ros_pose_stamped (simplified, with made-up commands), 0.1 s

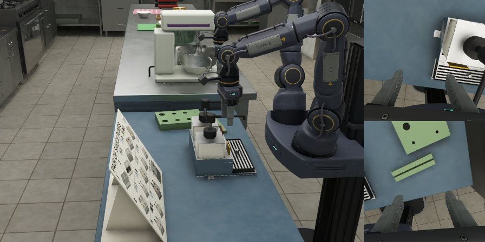R 341 -347 270, 0 0 -100, -17 -98 0, 61. L 401 191 263, -3 -1 -100, 8 -100 1, 62. Base. Camera 668 1473 820, -8 -91 -40, -100 8 1
right_pose: {position: {x: 0.3412, y: -0.3472, z: 0.2705}, orientation: {x: -0.996, y: 0.087, z: 0.001, w: 0.001}}
right_gripper: {position: 0.0607}
left_pose: {position: {x: 0.4013, y: 0.1914, z: 0.2628}, orientation: {x: 0.999, y: 0.038, z: -0.017, w: 0.005}}
left_gripper: {position: 0.0620}
base: {forward: 0.0000, left: 0.0000, turn_left: 0.000}

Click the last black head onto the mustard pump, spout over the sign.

right_pose: {position: {x: 0.3415, y: -0.3471, z: 0.2704}, orientation: {x: -0.996, y: 0.087, z: 0.000, w: 0.000}}
left_pose: {position: {x: 0.3826, y: 0.2415, z: 0.2652}, orientation: {x: 0.998, y: 0.054, z: -0.014, w: 0.002}}
left_gripper: {position: 0.0635}
